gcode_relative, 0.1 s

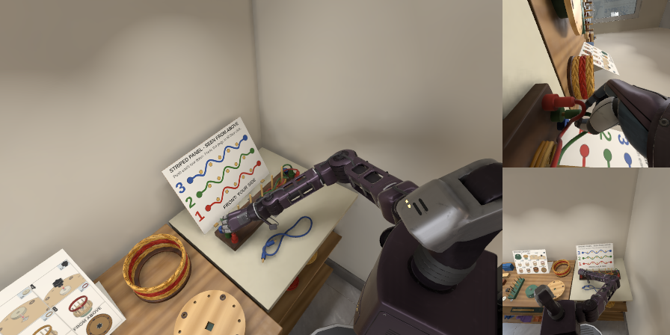R 592 -103 81, 72 3 -70, 21 94 26, 10, tips 13 24 105, 13 54 105, 6 37 59, -9 34 54, -18 33 49. Base. Camera 155 301 908, 44 -59 -68, -84 -53 -8

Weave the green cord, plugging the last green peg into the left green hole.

G91 G1 X0.4 Y0.5 Z1.4 A1.9 B6.1 C-6.5 S12.2
M100 (index) 0.6 -1.3 1.0
